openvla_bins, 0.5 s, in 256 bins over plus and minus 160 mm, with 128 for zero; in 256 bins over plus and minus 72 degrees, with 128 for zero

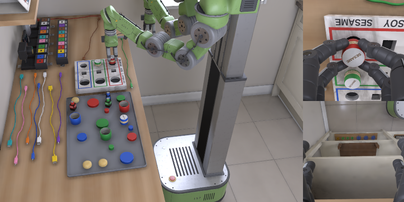R -15 -424 2238, -3 75 66, 17 65 -74, 126, tips 18 -74 147, 18 74 147, -18 74 147, -18 -74 147. L -213 -234 1906, -2 75 66, 18 65 -74, 12, tips 19 13 146, 18 -14 146, -18 -14 146, -18 15 146. Base. Camera 1157, 3 -75 -66

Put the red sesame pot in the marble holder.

128 128 128 128 128 128 255 128 128 128 128 128 128 128 128 128 128 128 128 127 131 131 128 128 128 1 128 128 128 128 128 128 128 129 127 128 128 128 128 128 128
